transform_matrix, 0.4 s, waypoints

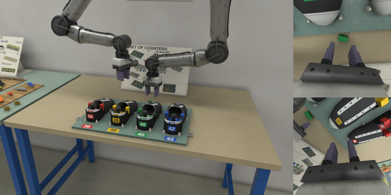R 89 -161 174, 0 1 -100, 91 -42 -1, 30. L -15 -32 59, 1 0 -100, -26 -97 0, 41. Base. Camera 1134 217 538, -89 -22 -39, -24 97 2
right matrix: 0.422 0.907 -0.004 0.089 0.907 -0.422 0.007 -0.161 0.005 -0.007 -1.000 0.174; gripper: 0.030
left matrix: 0.966 -0.259 0.005 -0.015 -0.259 -0.966 0.001 -0.032 0.005 -0.003 -1.000 0.059; gripper: 0.041
base: 0.000 0.000 0.000

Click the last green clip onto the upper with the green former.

right matrix: 0.422 0.906 -0.006 0.089 0.906 -0.422 0.008 -0.161 0.005 -0.009 -1.000 0.174
left matrix: 0.960 -0.280 -0.005 -0.017 -0.280 -0.960 0.005 -0.031 -0.006 -0.004 -1.000 0.015
